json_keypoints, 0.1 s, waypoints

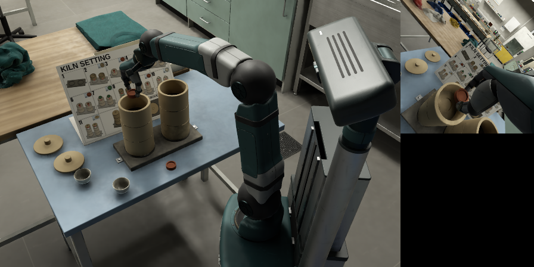R 465 -337 270, 0 0 -100, 75 -66 0, 18, tips 15 24 124, 15 69 125, 7 44 67. Base. Camera 156 680 1006, 7 -75 -66, -100 -9 0
{"arm": {"points": [465.4, -337.2, 389.7, 450.6, -324.6, 269.8, 479.0, -349.5, 269.6], "thumb": [14.8, 23.9, 124.3], "index": [14.7, 69.5, 125.0], "middle": [6.6, 43.8, 67.0]}, "base": [0.0, 0.0, 0.000]}

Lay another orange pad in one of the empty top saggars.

{"arm": {"points": [465.5, -336.2, 377.5, 456.7, -328.5, 257.5, 474.0, -343.6, 257.5], "thumb": [14.9, 28.7, 123.5], "index": [15.2, 64.5, 124.1], "middle": [6.6, 44.3, 67.6]}, "base": [0.4, 0.0, 0.000]}
